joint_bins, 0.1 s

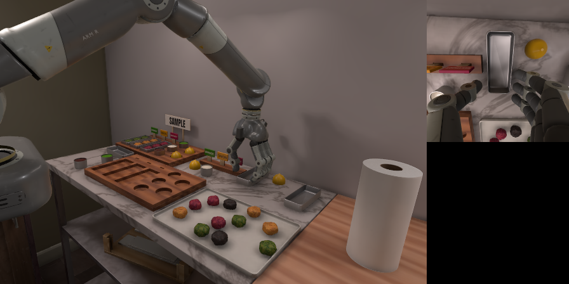R joints 7 52 4 73 -21 65 62, 732 -48 49, 0 0 -100, 15 -99 0, 64, tips 0 -45 176, 30 42 178, 0 42 178, -30 43 178. Torso joints 692. Base. Camera 85 -621 392, 63 73 -28, 76 -65 3

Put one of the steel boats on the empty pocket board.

128 130 128 128 129 125 128 108 128 128 128 128 128 128 128 128 128 128 128 128 128 128 128 128
